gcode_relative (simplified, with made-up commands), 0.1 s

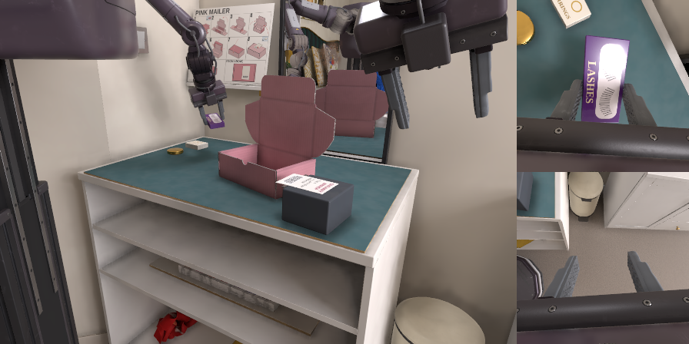R 497 -218 292, 48 30 -82, 80 -54 26, 60. L 238 615 142, 15 41 -90, 94 21 26, 50. Base. Camera 275 -556 343, 9 94 -32, 100 -10 1

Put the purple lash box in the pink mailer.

T1 G91 G1 X0.0 Y0.3 Z0.1
T2 G91 G1 X7.1 Y-25.6 Z-0.2 A1.4 B0.9 C-7.3 S47.1
